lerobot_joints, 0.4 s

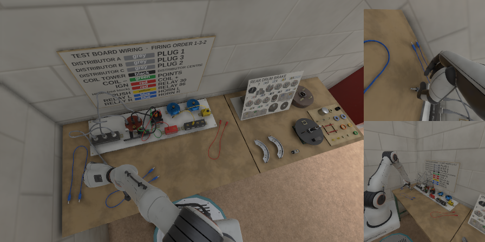R joints -49 36 109 -49 -25 5, 467 554 49, 46 18 -87, -21 97 8, 12, tips 24 43 155, 25 90 156, 9 62 105, -14 57 94, -30 55 84. Torso joints 539. Base. Camera 300 244 989, 42 -14 -89, -9 -99 11
{"j1.pos": -48.6, "j2.pos": 36.3, "j3.pos": 108.9, "j4.pos": -48.8, "j5.pos": -24.9, "j6.pos": 4.7, "grip.pos": 9, "thumb_x.pos": 24.2, "thumb_y.pos": 42.8, "thumb_z.pos": 154.8, "index_x.pos": 24.6, "index_y.pos": 90.4, "index_z.pos": 156.4, "middle_x.pos": 9.1, "middle_y.pos": 61.8, "middle_z.pos": 105.0, "ring_x.pos": -14.1, "ring_y.pos": 56.8, "ring_z.pos": 93.7, "little_x.pos": -30.2, "little_y.pos": 55.3, "little_z.pos": 84.4, "t1.pos": 539.4, "forward.pos": 0.0, "left.pos": 0.0, "turn_left.pos": 0.0}

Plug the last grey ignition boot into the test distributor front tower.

{"j1.pos": -42.9, "j2.pos": 41.8, "j3.pos": 97.1, "j4.pos": -85.0, "j5.pos": -34.5, "j6.pos": 42.0, "grip.pos": 9, "thumb_x.pos": 24.1, "thumb_y.pos": 42.9, "thumb_z.pos": 154.8, "index_x.pos": 24.4, "index_y.pos": 90.6, "index_z.pos": 157.0, "middle_x.pos": 8.3, "middle_y.pos": 61.9, "middle_z.pos": 105.4, "ring_x.pos": -14.2, "ring_y.pos": 57.4, "ring_z.pos": 93.1, "little_x.pos": -29.8, "little_y.pos": 55.3, "little_z.pos": 84.4, "t1.pos": 539.4, "forward.pos": 0.0, "left.pos": 0.0, "turn_left.pos": 0.0}
